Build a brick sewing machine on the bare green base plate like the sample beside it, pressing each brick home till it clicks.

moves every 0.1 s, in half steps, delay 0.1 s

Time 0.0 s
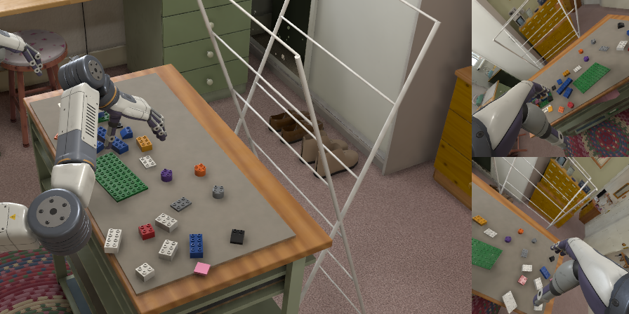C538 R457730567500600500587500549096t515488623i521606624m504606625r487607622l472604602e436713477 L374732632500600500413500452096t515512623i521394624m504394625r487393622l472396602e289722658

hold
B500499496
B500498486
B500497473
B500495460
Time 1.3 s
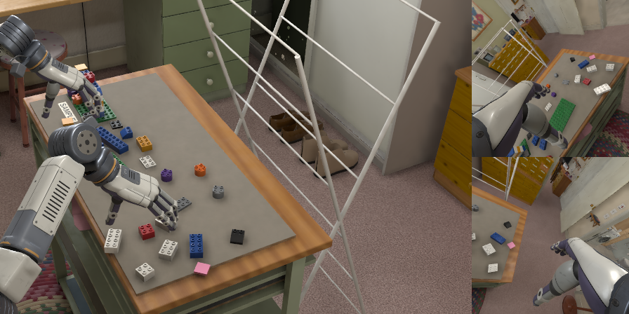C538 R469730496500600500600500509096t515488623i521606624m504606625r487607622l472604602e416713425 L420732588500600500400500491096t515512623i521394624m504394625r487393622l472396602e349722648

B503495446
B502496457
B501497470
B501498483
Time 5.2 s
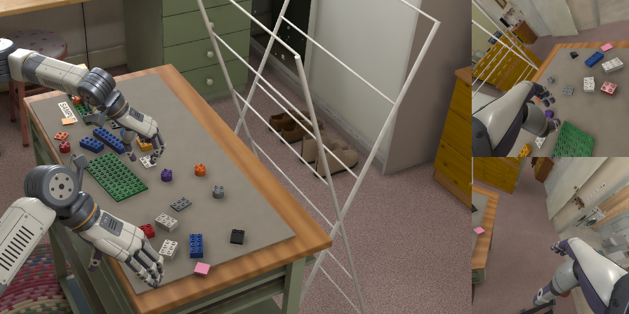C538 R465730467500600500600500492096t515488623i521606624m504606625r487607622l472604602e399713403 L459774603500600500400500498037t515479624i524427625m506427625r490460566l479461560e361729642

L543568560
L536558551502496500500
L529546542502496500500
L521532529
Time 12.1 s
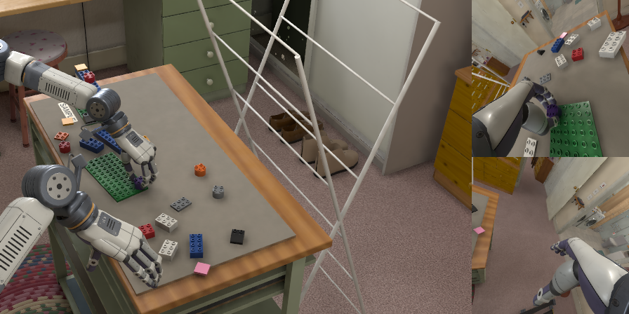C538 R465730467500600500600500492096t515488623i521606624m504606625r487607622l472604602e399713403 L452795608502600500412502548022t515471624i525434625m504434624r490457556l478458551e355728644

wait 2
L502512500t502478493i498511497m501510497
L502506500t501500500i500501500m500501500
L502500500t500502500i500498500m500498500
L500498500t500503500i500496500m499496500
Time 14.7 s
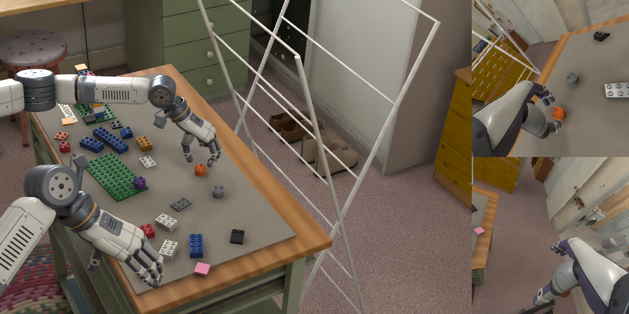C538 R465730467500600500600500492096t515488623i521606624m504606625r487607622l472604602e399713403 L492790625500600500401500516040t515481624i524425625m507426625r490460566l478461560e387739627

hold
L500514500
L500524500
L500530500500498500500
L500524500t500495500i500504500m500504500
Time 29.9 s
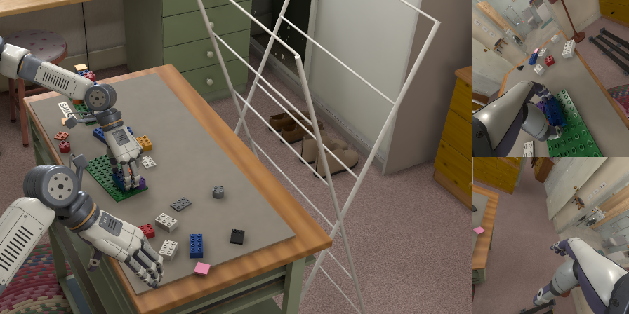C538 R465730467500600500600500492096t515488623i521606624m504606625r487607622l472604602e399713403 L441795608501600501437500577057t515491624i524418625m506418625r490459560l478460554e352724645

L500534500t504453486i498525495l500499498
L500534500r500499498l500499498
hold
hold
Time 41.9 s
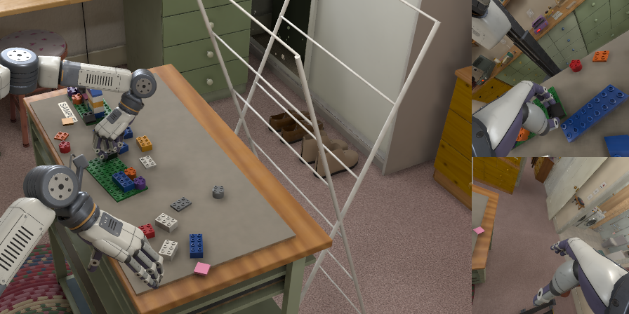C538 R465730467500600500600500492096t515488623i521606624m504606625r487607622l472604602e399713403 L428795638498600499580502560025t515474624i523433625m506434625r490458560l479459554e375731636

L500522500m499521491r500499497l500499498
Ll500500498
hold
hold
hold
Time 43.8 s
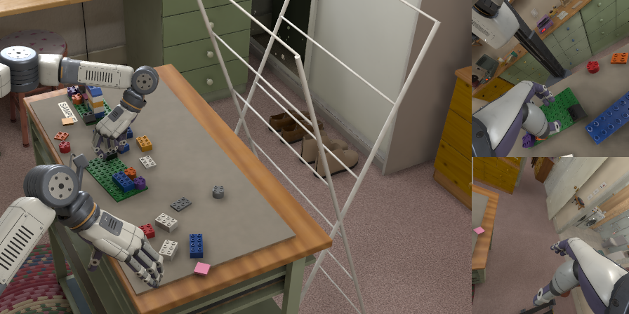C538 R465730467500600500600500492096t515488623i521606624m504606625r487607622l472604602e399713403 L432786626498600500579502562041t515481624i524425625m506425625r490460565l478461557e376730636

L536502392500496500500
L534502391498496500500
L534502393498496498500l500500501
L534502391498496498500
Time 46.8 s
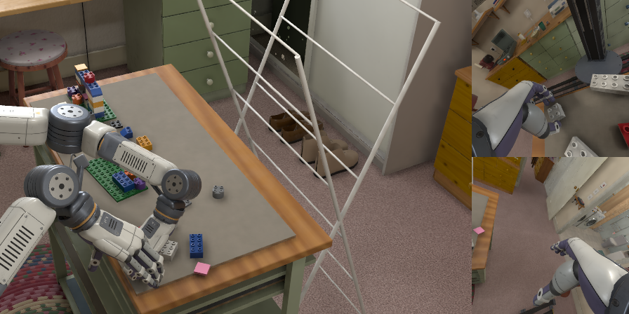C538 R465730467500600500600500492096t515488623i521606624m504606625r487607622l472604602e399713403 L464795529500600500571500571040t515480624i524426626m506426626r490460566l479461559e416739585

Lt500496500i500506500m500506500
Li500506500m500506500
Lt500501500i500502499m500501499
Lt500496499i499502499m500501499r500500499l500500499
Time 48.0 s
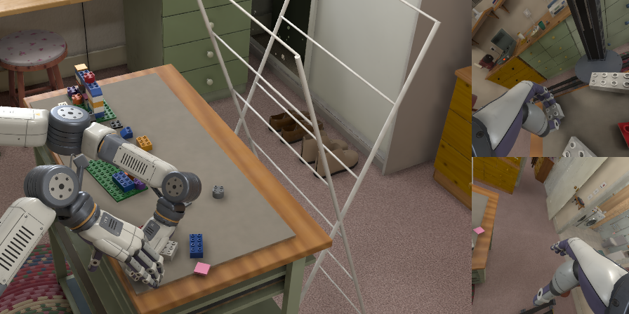C538 R465730467500600500600500492096t515488623i521606624m504606625r487607622l472604602e399713403 L464797529500600500571500571028t515476624i524433625m506433625r490459561l478460555e416740585

L497474506
L488466533
L478470566500502500500
L470476593
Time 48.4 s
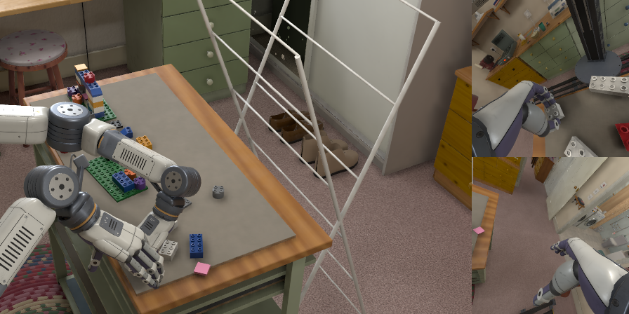C538 R465730467500600500600500492096t515488623i521606624m504606625r487607622l472604602e399713403 L464792531500600500571500571028t515476624i524433625m506433625r490459561l478460555e415738588

L465482604500504502500e461490586
L462484606500504502500e457484585
L463484604
L464482606500504500500
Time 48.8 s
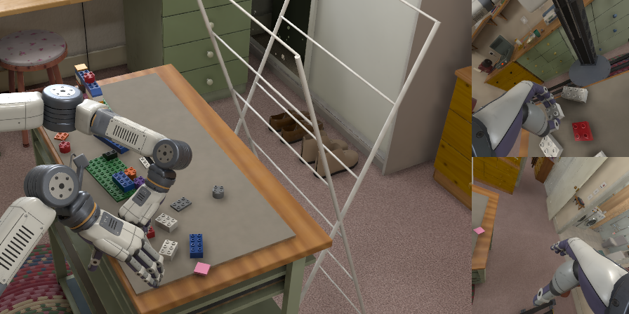C538 R465730467500600500600500492096t515488623i521606624m504606625r487607622l472604602e399713403 L457788551500600499572500569028t515476624i524433625m506433625r490459561l478460555e408736605

L464482606500504500500
L464484606502504500500
L462484608502504502500
L462484606500504502500e447480554
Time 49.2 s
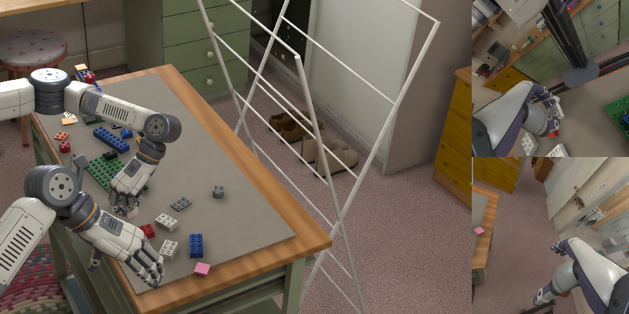C538 R465730467500600500600500492096t515488623i521606624m504606625r487607622l472604602e399713403 L449785572501600500574500567028t515476624i524433625m506433625r490459561l478460555e397734619

L465484604500504500500
L464482606500504500500
L464484606502504502500
L464484608502504502500
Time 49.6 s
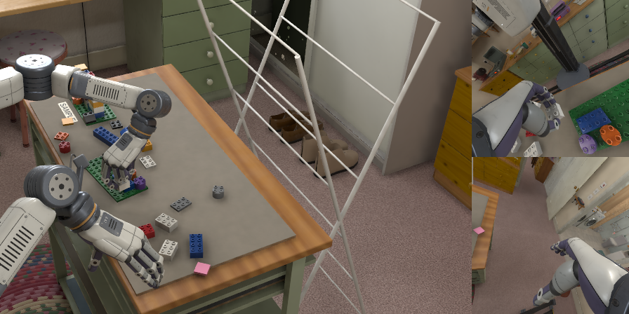C538 R465730467500600500600500492096t515488623i521606624m504606625r487607622l472604602e399713403 L441781596501600499576500565028t515476624i524433625m506433625r490459561l478460555e384730631

L465488604500504500500
L469512589500504500500
L475540567
L487558539
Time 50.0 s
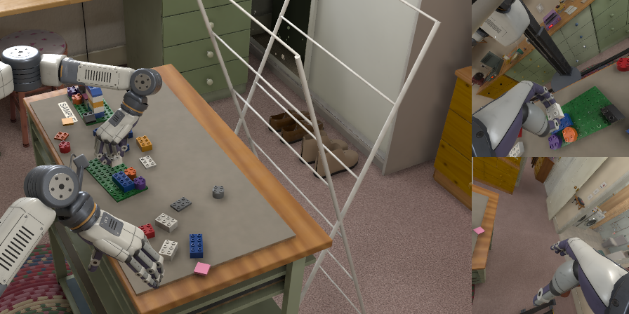C538 R465730467500600500600500492096t515488623i521606624m504606625r487607622l472604602e399713403 L434781616500600499578500563028t515476624i524433625m506433625r490459561l478460555e376729636

L496558514e498508500
L502546502
L502528498
L500514498
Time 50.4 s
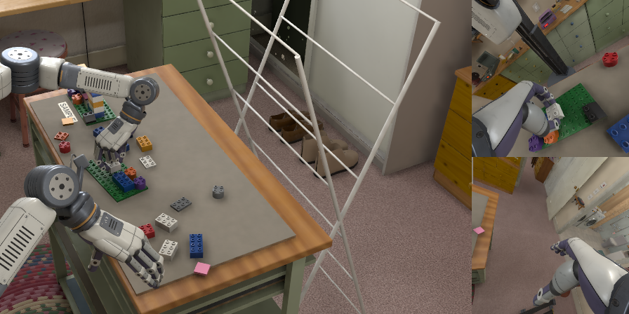C538 R466731467500600500600500492096t515488623i521606624m504606625r487607622l472604602e399713403 L433791619500600500578500563028t515476624i524433625m506433625r490459561l478460555e377731635

hold
L500500500
Lt499496500i500502500r500500499
hold
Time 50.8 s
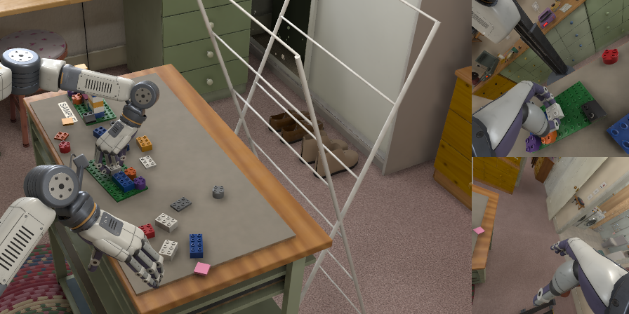C538 R465730467500600500600500492096t515488623i521606624m504606625r487607622l472604602e399713404 L433792619500600500578500563029t515476624i524433625m506433625r490459561l478460555e377731635

hold
Lt500495499
hold
hold
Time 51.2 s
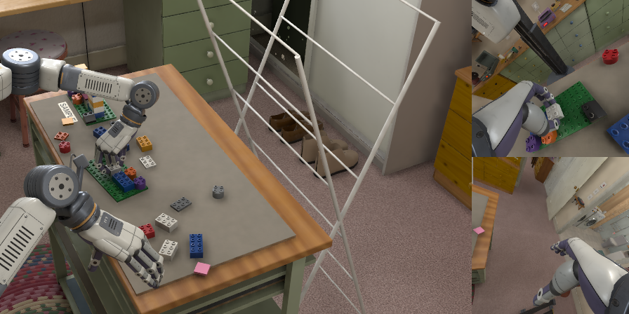C538 R465730467500600500600500492096t515488623i521606624m504606625r487607622l472604602e399713404 L433792619500600500578500563028t514476625i524433626m506432625r490459561l478460555e377731635

L500502498502500498500
L501504496502500496500
L501506496502500496500
hold
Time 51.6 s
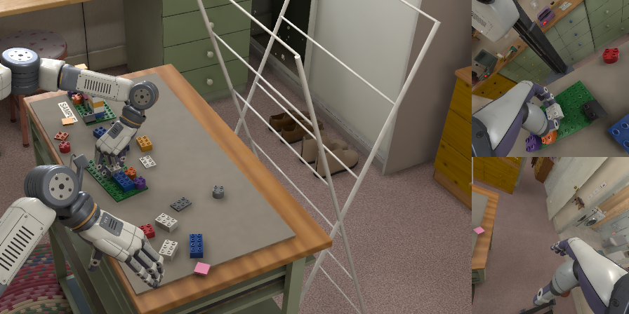C538 R465730467500600500600500492096t515488623i521606624m504606625r487607622l472604602e399713404 L433793618502600501578498563028t514476624i524433626m506432625r490459561l478460555e376731636

L502504498
hold
L502506500t502496499
L500508500
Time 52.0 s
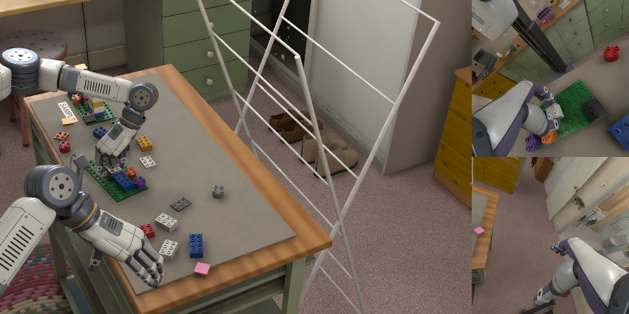C538 R465730467500600500600500492096t515488623i521606624m504606625r487607622l472604602e399713404 L433794618502600501578498563028t514476624i524433626m506432625r490459561l478460555e376731635

hold
hold
hold
hold
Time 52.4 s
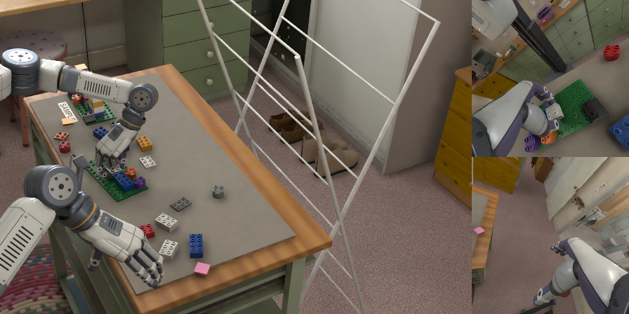C538 R465730467500600500600500492096t515488623i521606624m504606625r487607622l472604602e399713404 L433794618502600501578498563028t515476624i524433626m506433625r490459561l478460555e376731635

hold
L500504500t501485496i499507498m500506498
L500508500t503470490i498515495m499513495l500500499
L500514500t505458481i497522492m499520492r499499498l500499498
L500518500t505458480r500500497
L500522500t505458481m499519492r500499497l501499498
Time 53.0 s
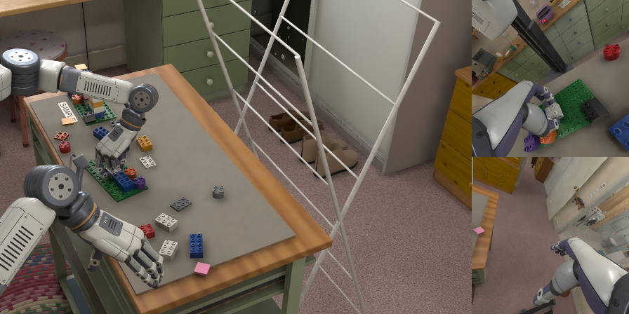C538 R465730467500600500600500492096t515488623i521606624m504606625r487607622l472604602e399713404 L433795618502600501578497563025t515474624i524434625m506434625r490458559l478459554e376732635

L500522500l500499498
Lr500499498l500499498
L500520500i496521492m500520491
hold
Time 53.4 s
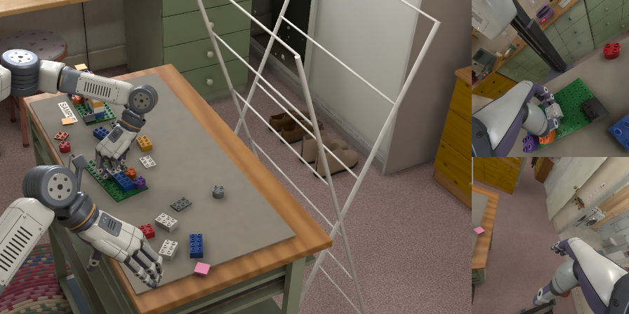C538 R465730467500600500600500492096t515488623i521606624m504606625r487607622l472604602e399713404 L433796618502600501578497563025t515475624i524435625m505434624r490458557l478458552e376732635

hold
hold
L500512500t502477493i499511497m499510496
L500504500t500499500i501500500m500501500
L500500500t500502500i500498500m500498500
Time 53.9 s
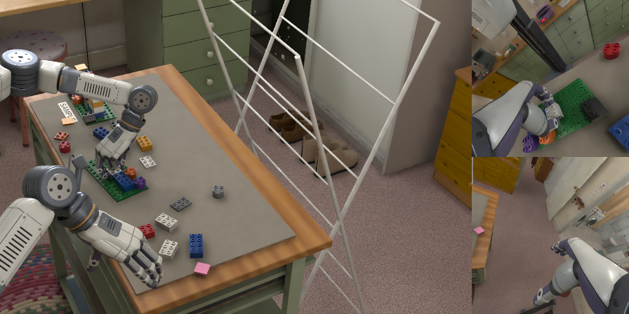C538 R465730467500600500600500492096t515488623i521606624m504606625r487607622l472604602e399713403 L433796618502600501578497563025t515475624i522435625m507435624r490458556l478458551e376732635

L502496500t500503500i500496500m500496500
Lt500507499i499492500m500492500r500501502l500501501
L500496500t500505500i500492500m500492500r500503503l501502505
L500492500t500502500i501496500m500496500r500502506l500501503
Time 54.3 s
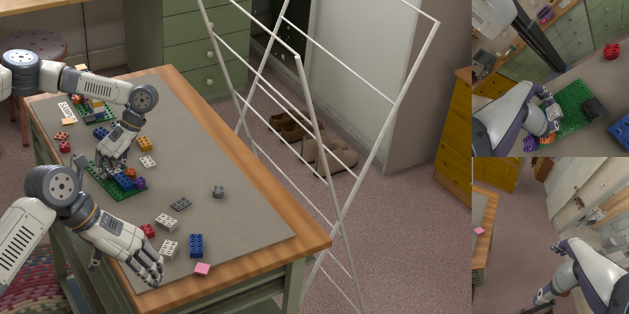C538 R465730467500600500600500492096t515488623i521606624m504606625r487607622l472604602e399713404 L434795618502600501578498563038t515481624i523428625m507428624r490458557l478459552e376732635

L500486500m499499501r500501504l501502503
L500478500r500500503l501502503
L500472500t500499500r500500502
L500474500r500500502l500500502
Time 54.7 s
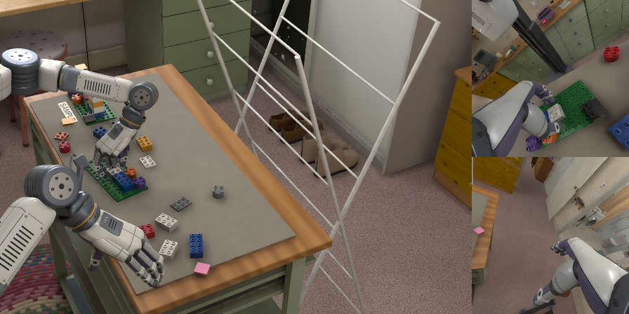C538 R465730467500600500600500492096t515488623i521606624m504606625r487607622l472604602e399713404 L433793618502600501578498563041t515482624i524426625m506425625r490460562l479461556e376731636

L500484500r500500502l500500502
L500494500r500500502
L500498500
Lr500500501l500499501
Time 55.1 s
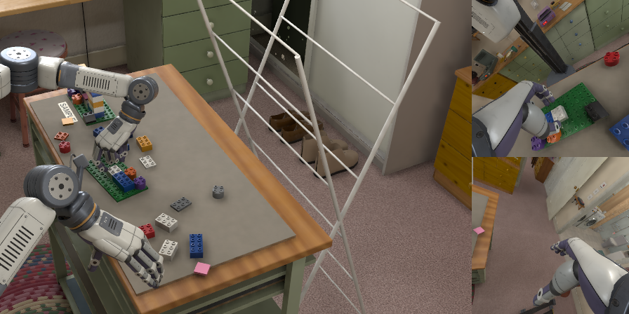C538 R465730467500600500600500492096t515488623i521606624m504606625r487607622l472604602e399713404 L433789618502600501578498563040t515481624i524426625m506425625r490460565l479462559e376730636

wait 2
Lt500500501i500498501m500501500
Lt500507502i498491502m500510495
Lt500518502i495480502m499522479
Lt500526499i493475499m500528461
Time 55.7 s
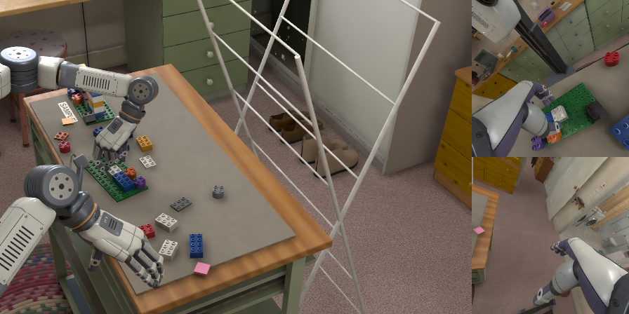C538 R465730467500600500600500492096t515488623i521606624m504606625r487607622l472604602e399713404 L433789618502600501578498563047t515489626i522415627m506437618r490460566l479461560e376730636

Lt500524497i494479496m501519457
Lm501509475
Li498495498m500501489
Lm500500496
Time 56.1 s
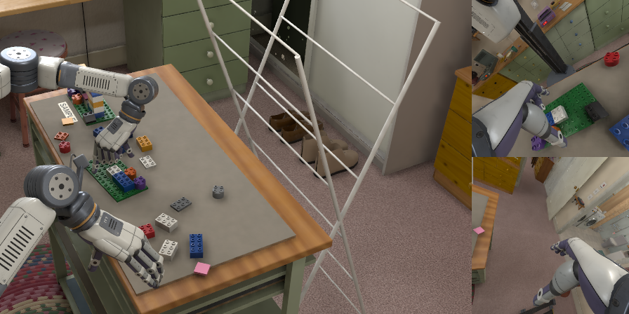C538 R465730467500600500600500492096t515488623i521606624m504606625r487607622l472604602e399713404 L433789618502600501578498563069t515512623i516398625m506457578r490460566l479461560e376730636

hold
L500494500500498500500t500489502i499512501
L502480500t500488501i500512501m500500499
L509474495500492500500t500487500i500512499
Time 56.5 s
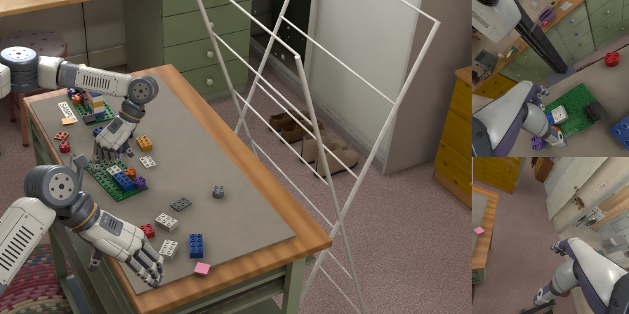C538 R465730467500600500600500492096t515488623i521606624m504606625r487607622l472604602e399713404 L434787618502600501577498563057t515504625i515407626m506456575r490460566l479461560e375730636

L520480488500480500500t500491496i500510490
L531492482500468500500t500490491i501512483
L539500481500462500500t501487484i501510485
L539506479500460500500t501490486i501502492e513500492
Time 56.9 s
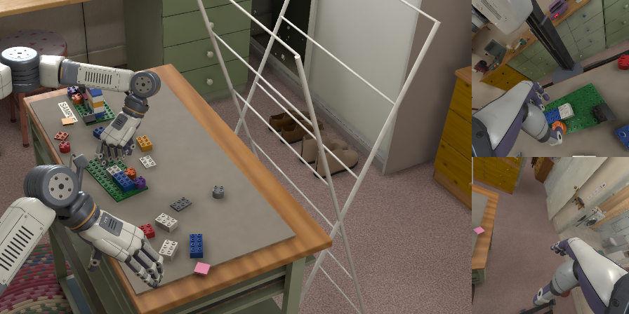C538 R465730467500600500600500492096t515488623i521606624m504606625r487607622l472604602e399713404 L439785615501600502564498577035t516489616i516422610m506456574r490460566l479461560e378730635

L539508479500460500500t500496491i500503497e515498492
L537506478498462500500t500497496
L539506479498462500500t499499501i500502499
L539508479500460500500t500490498i501510497m500500498r500499498l500500498
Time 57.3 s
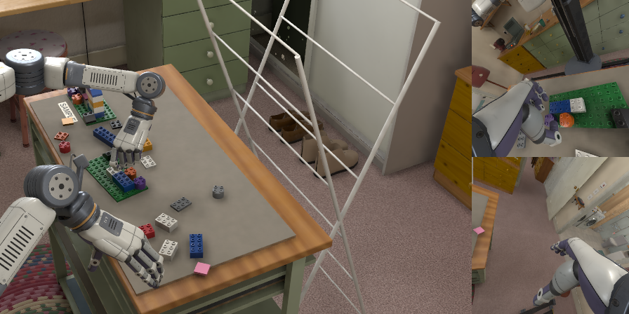C538 R465730467500600500600500492096t515488623i521606624m504606625r487607622l472604602e399713403 L446786611501600501544498590028t516483607i516424607m506456574r490460566l479461560e380730633

L539508479500460500500t500497500i500503500m500500499r500499500l500501500
L537506478498462498500t501500499i500499501m500500501r500500501
L537506478498462498500m500500501l500500501
L537506478500460500500
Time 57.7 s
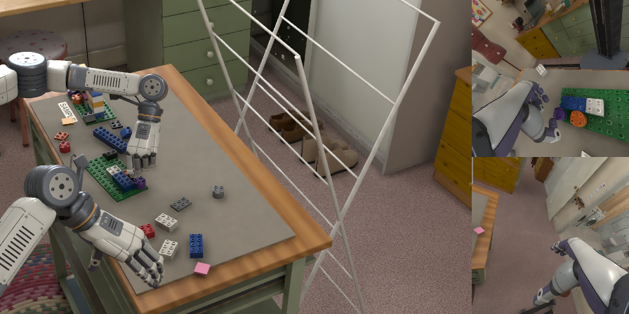C538 R465730467500600500600500492096t515488623i521606624m504606625r487607622l472604602e399713403 L454787607500600501515499599024t516481606i516426608m506456574r491460566l479461560e382732632

L539508479500460500500
L539508481500462498500
L539506481498460498500
L537506478498460500500
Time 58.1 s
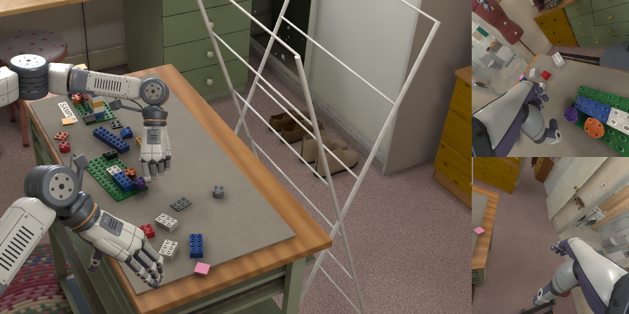C538 R465730467500600500600500492096t515488623i521606624m504606625r487607622l472604602e399713403 L461789603500600501491499600025t517481606i516425608m506456574r490460566l478461560e383733631

L537506478498460500500e504496499
L537508478500462498500
L539506479500462498500
L539506479500462498500
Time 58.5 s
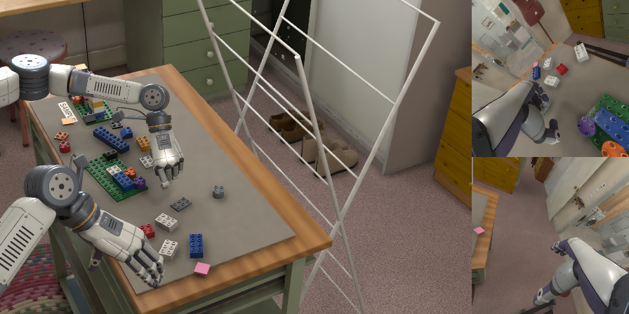C538 R465730467500600500600500492096t515488623i521606624m504606625r487607622l472604602e399713403 L469790599500600501464499593026t517481606i516425608m506456574r490460566l478461560e383732631

L537508478500462500500
L537508478500462500500
L537506480498462498500
L533508482498466498500
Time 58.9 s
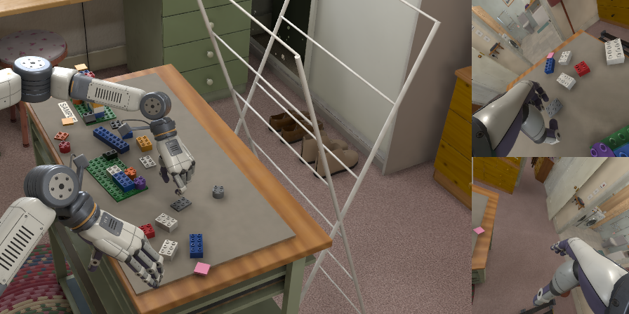C538 R465730467500600500600500492096t515488623i521606624m504606625r487607622l472604602e399713403 L478792594500600500438500578026t517481606i516425608m506456574r490460566l478461560e386733629

L526512485500472498500
L517518490500482500500
L509520495
L502518500500498500500
